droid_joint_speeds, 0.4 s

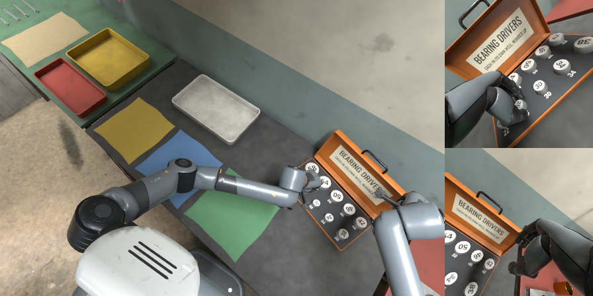R joints 20 81 -17 118 51 -77 62, 573 -394 234, 0 0 -100, 92 -39 1, 43, tips 16 17 123, 26 76 125, 6 76 124, -13 40 67. L joints 54 8 -68 73 27 -57 47, 589 -169 31, 0 0 -100, -84 54 0, 21, tips 16 -26 124, 25 -63 125, 6 -64 125, -14 -43 56. Torso joints 659. Base. Camera 133 -75 977, 40 26 -88, 54 -84 0

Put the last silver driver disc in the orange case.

[0.00, 0.00, 0.00, 0.00, 0.00, 0.00, 0.00, 0.54, 0.000, 0.000, 0.000, 0.000, 0.000, 0.000, 0.000, 0.000, 0.000, 0.000, 0.000, 0.000, 0.00, 0.00, 0.00, 0.00, 0.00, 0.00, 0.00, 0.64, 0.000, 0.017, 0.000, 0.003, -0.020, 0.000, 0.000, -0.020, 0.001, 0.000, 0.003, 0.012, 0.000, 0.000, 0.000, 0.000]
